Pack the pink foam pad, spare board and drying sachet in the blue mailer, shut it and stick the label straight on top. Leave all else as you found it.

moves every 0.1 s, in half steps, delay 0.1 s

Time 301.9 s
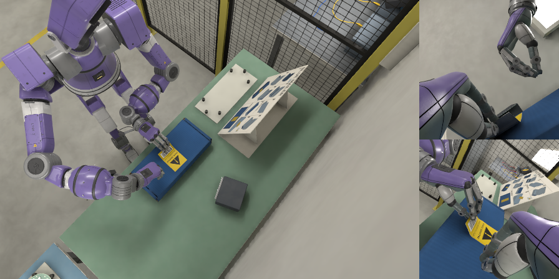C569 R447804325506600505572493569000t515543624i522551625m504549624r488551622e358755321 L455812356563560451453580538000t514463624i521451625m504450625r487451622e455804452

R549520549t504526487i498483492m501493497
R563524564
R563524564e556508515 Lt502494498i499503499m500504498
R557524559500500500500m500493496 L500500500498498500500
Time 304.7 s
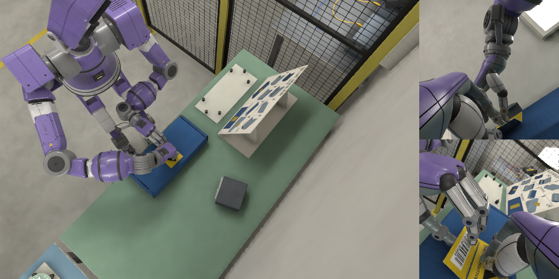C569 R460817351506600505572492569000t513546622i521550625m503548624r488551622e369763326 L450812362562560450453580538020t517474625i521439625m504439625r487438622e453805456

R488504510 L541480551504522503500t496498499
R486504518 L559478549507524506500
R483504523 L579478543513526509500t495498500e601416578
R480504529 L593478535516526511500t494498500e603394574
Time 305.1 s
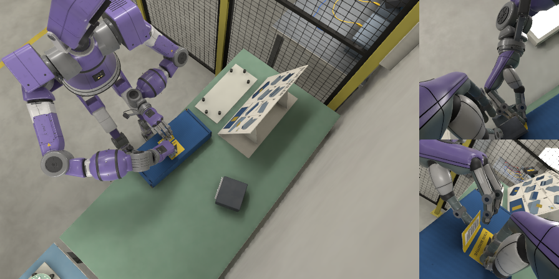C569 R458817353506600505572493569000t513546622i521550626m503548624r488551622e368762325 L458809371552563443458578547019t518472624i521439625m504439625r487438622e466797469

R480504529 L600476532520524514500e596378570
R479504522 L600476530523520517500t494500500e579372565
R478504508 L602472529527516516500t491501500e566368558
R477504493 L598468528529516518500t493501500
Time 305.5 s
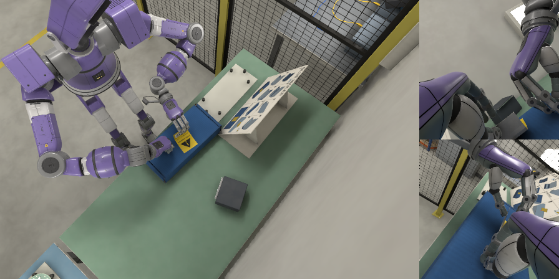C569 R454817358506600505572493569000t513546622i521550625m503548624r488551622e365762325 L476805377536576446459565564017t514470624i521438625m504439625r487438622e484775483

R477504483 L593468525531514519500t498501500
R478504479 L582468521529510518500t500501500
R485504485 L553476513518506512500t502501500
hold
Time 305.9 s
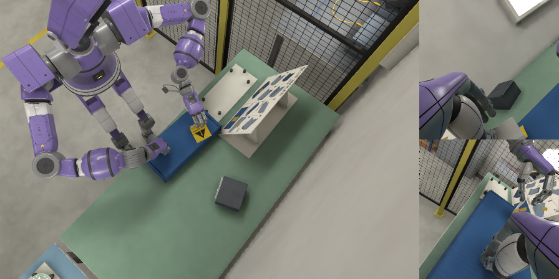C569 R450817355506600505572493569000t513546622i521550626m503548624r488551622e360762324 L494799382521589460459546579018t511471624i521438625m504439625r487438622e492751492

Lt503501500
hold
R496502497 Lt502500500
Lt502500500
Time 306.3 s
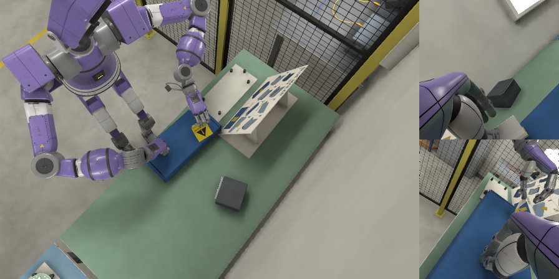C569 R450817355506600505572493569000t513546622i521550626m503548624r488551622e360762324 L494798382520590461459544580019t514472624i521438625m504439625r487438622e492749493

hold
hold
hold
R483476482500502500500t504518491i499487494m501497498r499503500 Lt501509501i500492501m500492500r500492500
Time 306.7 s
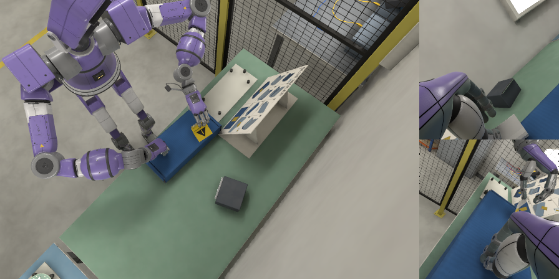C569 R450817355505600505572493569000t513546622i521550626m503548624r488551622e360762324 L494799382520590461459544580019t515472624i521438625m504439625r487438622e492749493

R469452463502504498500t502496500i500505500m500511502r499511501 Lt501517500i500487501m500487500r501491500
R455440440506512493500t502474503i499526501m499530503r499528501 L498500500t500524499i500483500m500484500r501487500
R443450427508520491500t501463503i498533500m500534502r500529500 Lt500525498i500485500m500486500r500484500
R437456418508524489500i499521500m501522499e403474497 Lt500519498m500489500r500488500
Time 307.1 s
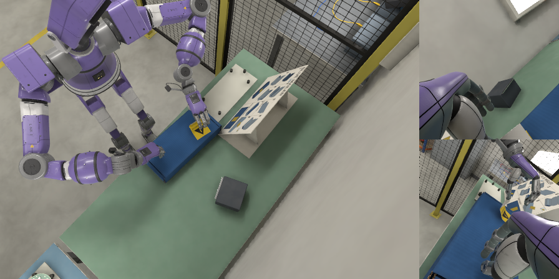C569 R443808346509599507575489565020t515532624i522566627m502569627r487571623e352758322 L494799382520590461459544580054t516492624i521423626m504424626r488425622e492749493

R436456415509526487500t500484499i499512499m502509498e405472503 Lt501511498r500493499
R436454412509528487500m501503499e408474510 Lt500503499
R441460421509524487500e422478513 Lt500498500r500499500
R461476449506516493500 Lt499496501
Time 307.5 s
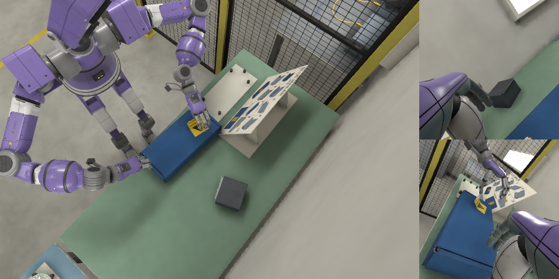C569 R430799329519598510585478549059t515510624i521584626m504584625r487584622e332753322 L494799382520590461459544580075t516506622i521416626m504416625r488416621e492749493

Lt500494501
Lt500494501
Lt499494501
Lt499495501
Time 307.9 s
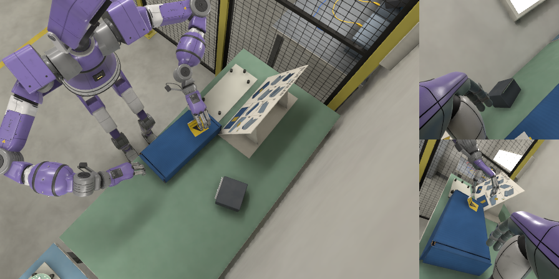C569 R427797325522597511586476544060t515509624i521584626m504584625r487584622e326751323 L494799382520590461459544580068t516499624i521416626m504416625r488415622e492749493

Lt499496501
R500502498 Lt499496500
R498502498
hold
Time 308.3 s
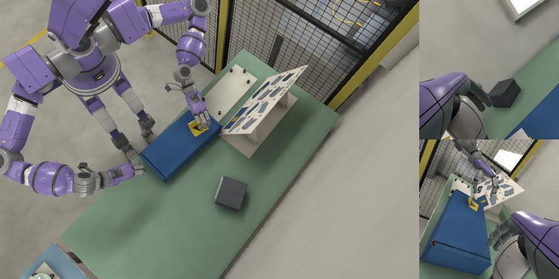C569 R427797325521597511586476544060t515509624i521584626m504584625r487584622e326751323 L494799382520590461459544580063t515494624i521416626m504416625r488415622e492749493

hold
Lt500501500
hold
R521504517500496502500t500507500i500495500m500495500r500495500 L497502505496500497500
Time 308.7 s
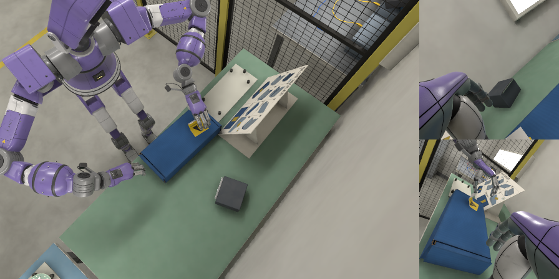C569 R427797325521597511586476544060t515509624i521584626m504584625r487584622e326751323 L494799382520590461459544580062t515493624i521416626m504416625r488415622e492749493

R556512544497490505500 L491504514491498494500t500501500
R584516568494486509500i500495500m500495500r500495500 L487508522485494493500t500501500
R591518576494484511500t500504500i500495500m500495500r500495500 L487508524483494492500t500502500
R592518578492484511500t500503500i500495500m500495500r500494500e612508492 L485508523482494490500
